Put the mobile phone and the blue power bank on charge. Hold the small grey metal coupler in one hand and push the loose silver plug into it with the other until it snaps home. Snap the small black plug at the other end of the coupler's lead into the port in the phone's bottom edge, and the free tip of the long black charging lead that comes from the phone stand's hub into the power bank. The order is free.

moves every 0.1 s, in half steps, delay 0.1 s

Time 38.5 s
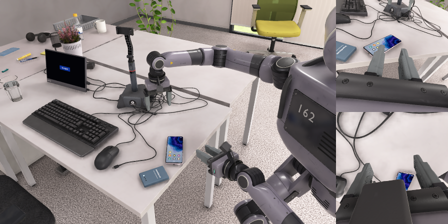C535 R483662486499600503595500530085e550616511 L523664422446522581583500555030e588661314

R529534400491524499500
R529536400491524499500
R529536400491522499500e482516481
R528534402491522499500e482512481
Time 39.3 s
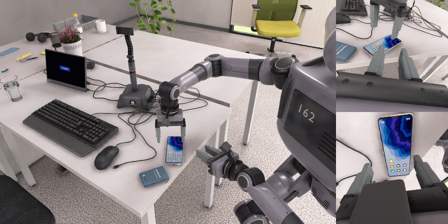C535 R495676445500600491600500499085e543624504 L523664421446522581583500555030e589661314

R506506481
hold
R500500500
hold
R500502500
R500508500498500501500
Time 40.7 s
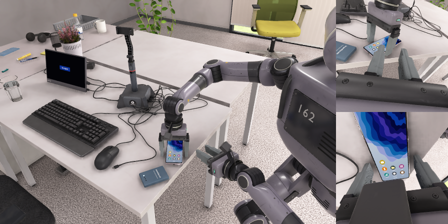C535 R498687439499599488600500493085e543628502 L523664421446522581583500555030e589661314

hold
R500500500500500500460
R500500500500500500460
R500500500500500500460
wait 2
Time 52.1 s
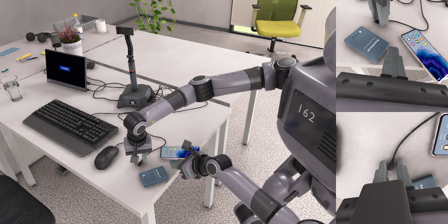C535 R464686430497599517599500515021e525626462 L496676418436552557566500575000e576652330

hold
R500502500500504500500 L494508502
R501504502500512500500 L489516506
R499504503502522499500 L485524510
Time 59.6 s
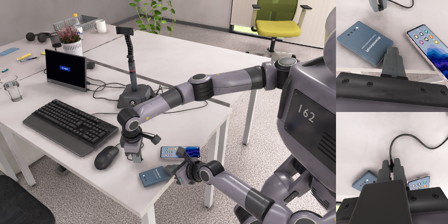C535 R462682427501599514509486599010e523621457 L492685420437553557567501574000e576651336

R487496441490466512500
R486498439487466511500
R488500438487466511500
R489506442487466511500
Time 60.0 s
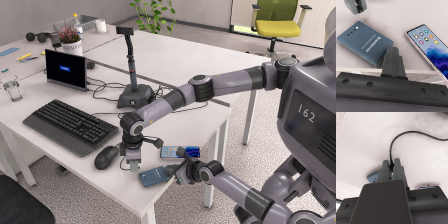C535 R460681415490599505485494599010e523621455 L492685420437553557567501574000e576651336

R491510446489468510500
R496516459490476508500
R498522473493484505500
R502522489496490501500
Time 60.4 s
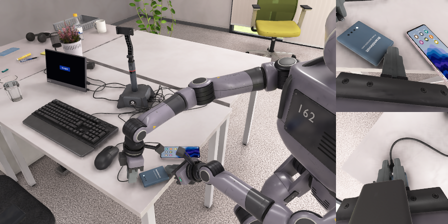C535 R459683405484598495466499594010e524623452 L492685420437553557567501574000e576651336

R502518495498496501500
R503510501
R501504502
hold
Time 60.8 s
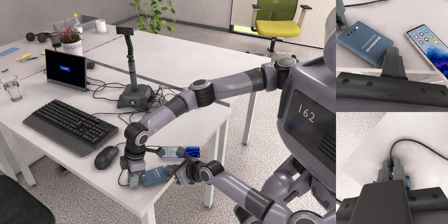C535 R459686404483598493463500593010e524625453 L492685420437553557567501574000e576651336

hold
R503502501500498500500
R505504502
R508504504500498500500e502510510
R510502503
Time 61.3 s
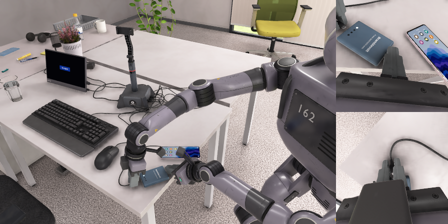C535 R460687404483598493463500593010e524625454 L492685420437553557567501574000e576651336

hold
hold
hold
R505500502
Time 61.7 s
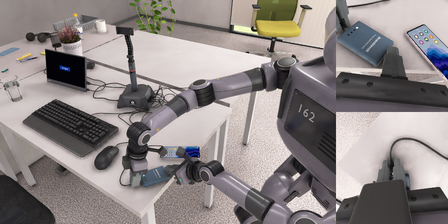C535 R461687405483598493462500593010e524627455 L492685420437553557567501574000e576651336

R510500505
R513502506 L497502499
R510502505 L493502498
R511502507501500497500 L490502497
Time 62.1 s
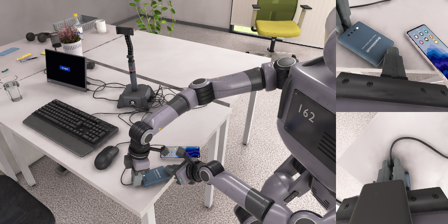C535 R462687405482598492462500593010e525627458 L492685420437553557567500574000e576651336

R513502506 L487502494500498500500
R515504505 L485502493
R515504505 L481502490
hold
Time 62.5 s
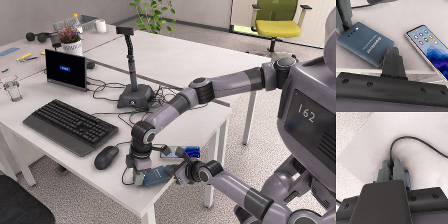C535 R464686406482598492462500592010e525627460 L491685420438553558568500574000e576651336

R511504507
hold
hold
R508504504 L488502492
R505504502 L491502493
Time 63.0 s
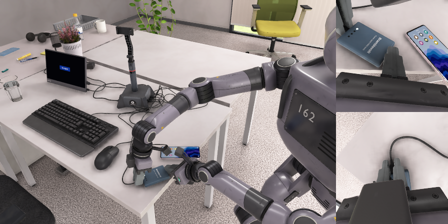C535 R464686406481598492462500592010e525627461 L491685420438553558568499573000e575650336

R503502501 L496502495
R501502502 L499502496
R501502502
R503502501 L499502496
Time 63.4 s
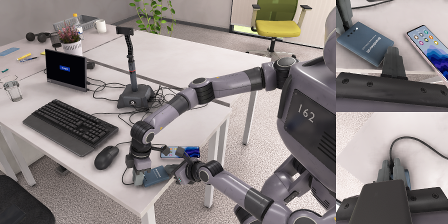C535 R463687406483598492462500593010e525627459 L491685420437552557567500574000e576651336

hold
hold
R503502501502500499513
hold
hold
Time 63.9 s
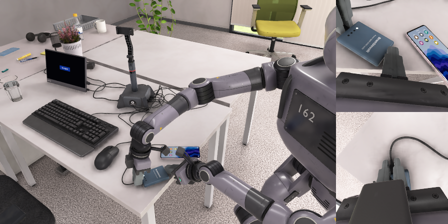C535 R463687406482598493462500593010e525627459 L491685420437552557567500574000e576651336

hold
hold
hold
hold
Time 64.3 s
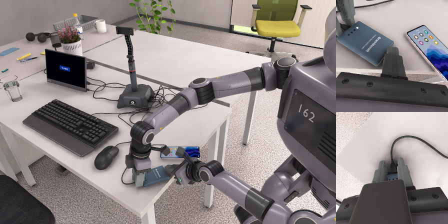C535 R463687406483598493462500593023e525627459 L491685420437552557567500574000e576651336

hold
L502496493
L507486489
R502496499 L519474493500504500500
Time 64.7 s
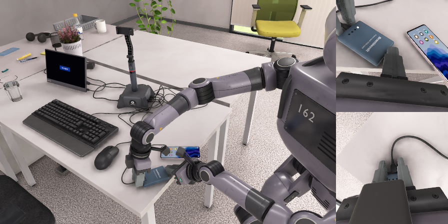C535 R463687406483598493462500593024e525627459 L492685420437553557567500574000e576651336

R502488499 L537464503501510502500
R500474506 L559468521503518503500
R501464519499502498500 L577480540505526502500
R501466542499508498500 L587492557505534502500
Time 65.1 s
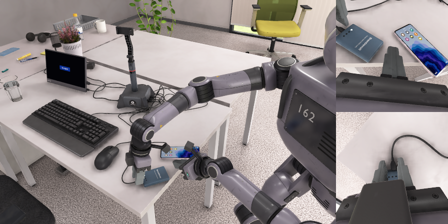C535 R464683407483598493462500593023e525626460 L501678422441551563573500568000e577652330

R503476567500512496500 L591498567508538504500e499498492
R505488590500516496500 L589502563508536504500e496494495
R508496602500518496500 L586500560506534504500
R510500609502520495500 L573500552506530504500
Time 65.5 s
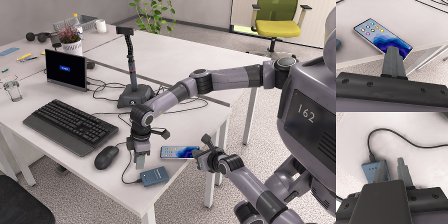C535 R464679422485599495471501596023e526623470 L520678435458546578588500547000e578653328

R509500610502520493500 L552500536505522502500
R508500608500520494500 L528500517503512501500
R508500608500518496500 L512498508500506500500
R510500607502518495500
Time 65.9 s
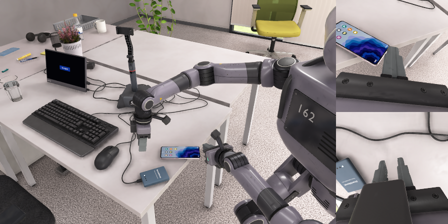C535 R466679445488599497485501599023e531622485 L529678441469544584594501535000e577652329

R508502608502520495500
R508504608500520494500
R508504608500520494500
R508504608500520494500
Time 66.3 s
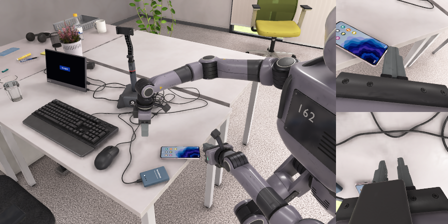C535 R467679468492600499499501600023e537621496 L529678442469544584594500534000e576651329

R510506607500518496500
R510506607500518496500
R508506608500520496500
R508506604500520494500
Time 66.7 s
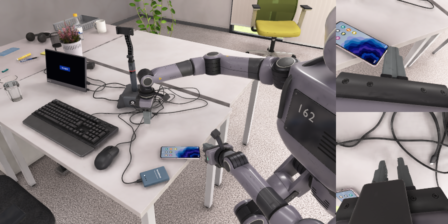C535 R469680490496600500513501599023e541620503 L529678442469544584594500534000e576651329

R509506599500518494500
R506504581500514496500
R504502556501510497500
R503500531
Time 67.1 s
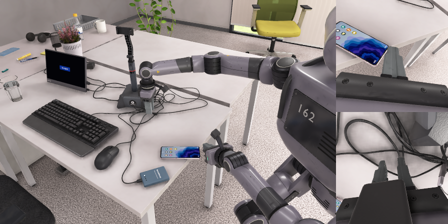C535 R470681509499600500525500597023e542620503 L529678442469544584594500534000e576651329

R500500513500502500500
hold
hold
hold
hold
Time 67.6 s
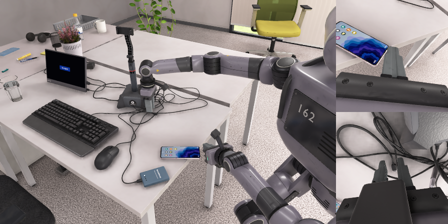C535 R470681512500600500526500596023e542620503 L529678442469544584594500534000e576651329

R500500500
L502500499
hold
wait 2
R508510493500502500500 L495508508
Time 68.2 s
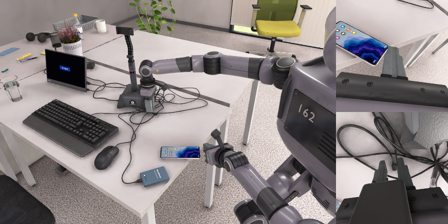C535 R470681512500600500526500596023e542620503 L529678442469544584594501534000e576651329

R517520483500504500500 L491516516
R530522478500504500500 L491522516502500499500
R539514479 L490524508
R547506478 L492520503
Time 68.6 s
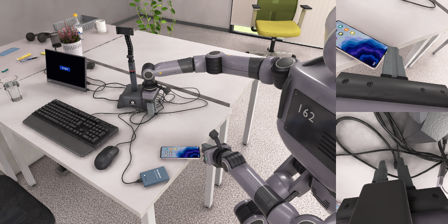C535 R474684509500600500528500596023e545620507 L528681444469544585594500534000e576651332

R546506479 L496516501
R533512486
R517518494
R507514502
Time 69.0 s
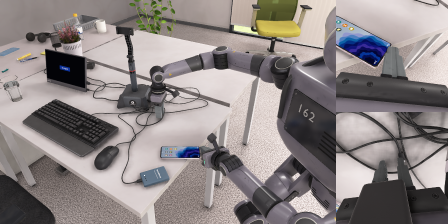C535 R483686505499600500529500596023e553618513 L527684444469543585594500534000e576652333

R505514509
R506514517
R503514526
R491514529
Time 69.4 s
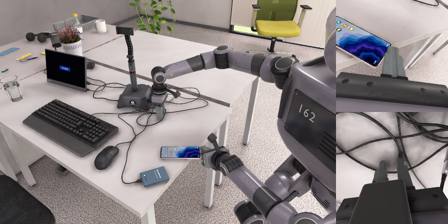C535 R483687506498600500528501596023e554618514 L527684444469543585594500534000e576651333

R474514522
R464514518501500497500
R462514514
R467516510
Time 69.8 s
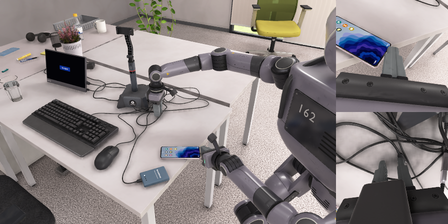C535 R479686510500600500529500596023e550620511 L527684444469543585594500534000e576652333

R477516506
R486516503500500500476
hold
R494516500
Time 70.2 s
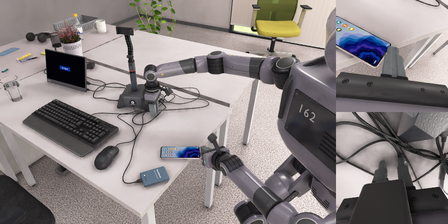C535 R475687511500600501529499596024e545621507 L527684444469543585594500534000e576652333

R494516500498498501500
hold
hold
hold
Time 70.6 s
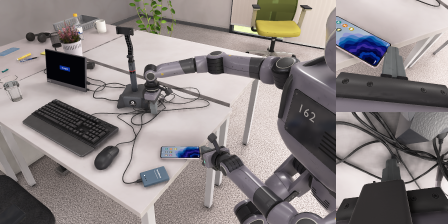C535 R475687512500600501530499595000e545621507 L527684444469543585594500534000e576652333

hold
hold
hold
L496504501
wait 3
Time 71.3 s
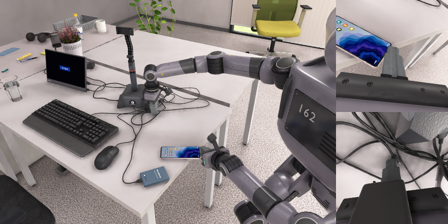C535 R475687512500600501530499595000e545621507 L527684444469543585594500534000e576651333

R495510493
R496504495
R495492498
R492480501499500503526
R480476503501504508500
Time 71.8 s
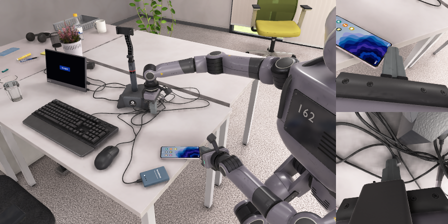C535 R474685512500600501529500596000e545621506 L527684444469543585594500534000e576651333

R470482505504506511500
R469488503503506509500
R477492502503506508500
R488496502
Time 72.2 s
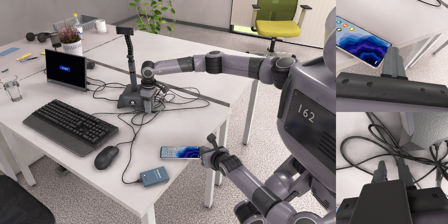C535 R469682512493600503533500594026e544620505 L527684444469543585594500534000e576651333

hold
hold
hold
R508504504500494500495
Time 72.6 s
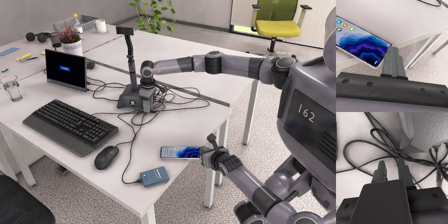C535 R468681513492600503534500594026e543620505 L527684444469543585594500534000e576651333

R517508505500486500500
R526512507499476498500
R531514508497472499500
R525518506497476499500
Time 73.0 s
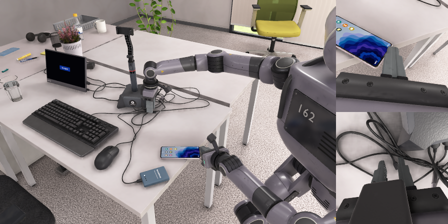C535 R471683514492600502522500598025e546620508 L527684444469543585594500534000e576651333

R518520504499484498500
R509518501
R503512501
hold
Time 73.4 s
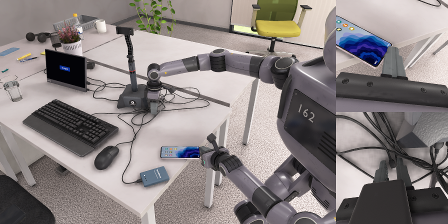C535 R475687514493600501513500599021e549620510 L527684444469543585594500534000e576651333

hold
R500504500500500500479
hold
hold
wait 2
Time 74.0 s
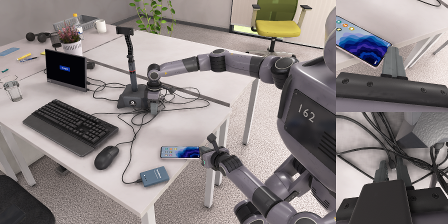C535 R475687515493600501513500599011e549620510 L527684444469543585594500534000e576651333

hold
hold
hold
R499498496
R501492491500502500500
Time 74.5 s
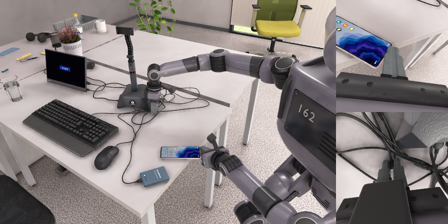C535 R475687515493600501513500599010e549620510 L527684444469543585594500534000e576651333

R504490482500508500500
R507492472500514500500
R507500467500518500500
R506506470500516500500
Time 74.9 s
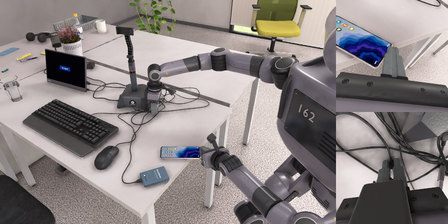C535 R476685510493600502520500598010e550620511 L527684444469543585594500534000e576651333

R503508480498510501500
R501510491500504500510
R501506497500502500506
hold
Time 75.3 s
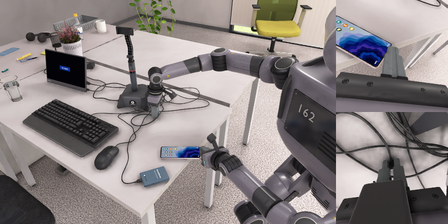C535 R476687507493600502526500597011e551620512 L527684444469543585594500534000e576651333

hold
hold
hold
R498500501
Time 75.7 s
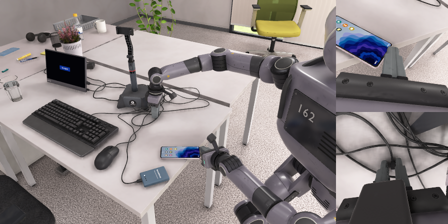C535 R476687506493600502526500596016e551620512 L527684444469543585594500534000e576651333

R494502502
R492502501501500502500
R490502502
R491502503501500502500
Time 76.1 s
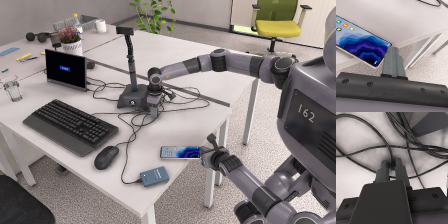C535 R475688507492600502526500596016e550620511 L527684444469543585594500534000e576651333

hold
R498502501
hold
hold
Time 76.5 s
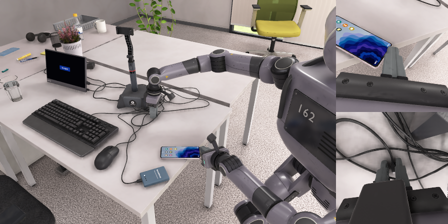C535 R474688507492600502526500596016e549621510 L527684444469543585594500534000e576651333

R498502501
R499504503499502498483
hold
R497504503
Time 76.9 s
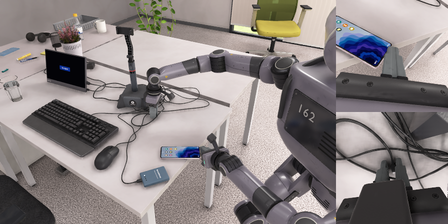C535 R474688507493600502527500596017e549621510 L527684444469543585594500534000e576651333

R497504503500500500500
hold
R499504503
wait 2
R495498504
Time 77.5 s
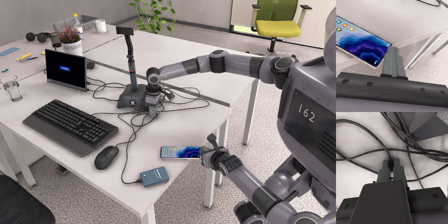C535 R474688507493600501527501596010e549621509 L527684444469543585594500534000e576651333

R489492504
R476480505
R463472503
R452464492
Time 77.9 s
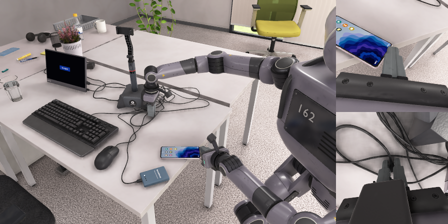C535 R471685508493600501527501596010e547621508 L527684444469543585594500534000e576651333

R447462477
R452466456502496499500
R457474437502492499500
R466484419500490500500
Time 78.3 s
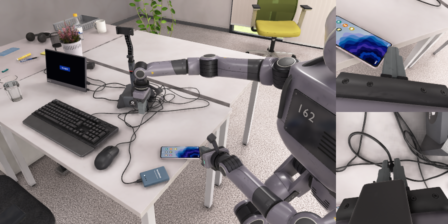C535 R461678501493600501525500597010e537620497 L527684444469543585594500534000e576651333

R475492409500490500500
R488498404500488500500
R500502406500488500500
R514506412498490501500
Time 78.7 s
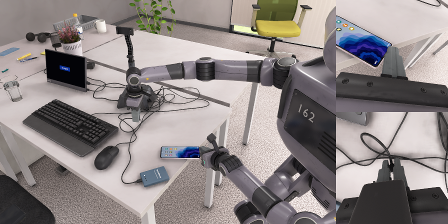C535 R456676482493600501517500598010e532619489 L527684444469543585594500534000e576651333

R526510416498492501500
R533512417500492500500
R537514416499490498500
R539514415499490498500
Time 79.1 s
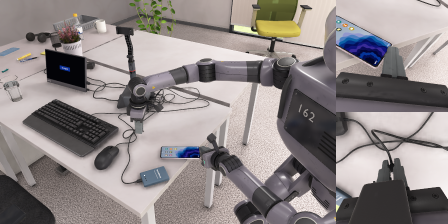C535 R462678464493600501511500599010e533621490 L527684444469543585594500534000e576651333

R538514418499492498500
R536516425499492498500
R533520434497492499500
R528524454
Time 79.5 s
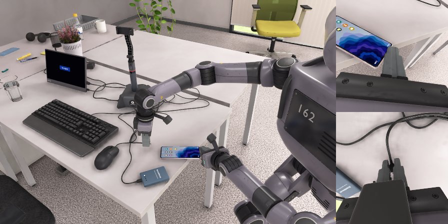C535 R470682448494600501505500600010e533624489 L527684444469543585594500534000e576651333

R522528473500498500500
R515524488500498500500
R509516497
R504508500
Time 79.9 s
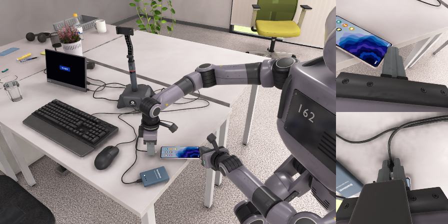C535 R474687443494600500503500600010e533626488 L527684444469543585594500534000e576651333

hold
hold
R504502500500500496500
R509502501500502494500
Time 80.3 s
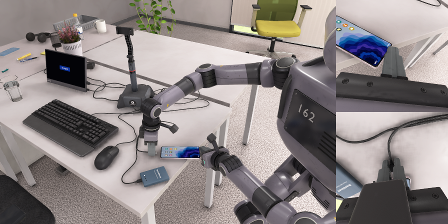C535 R475687443494600500503500600010e533627489 L527684444469543585594500534000e576651333

R511502500499502492500
R511502500499502492500
R508502499
hold
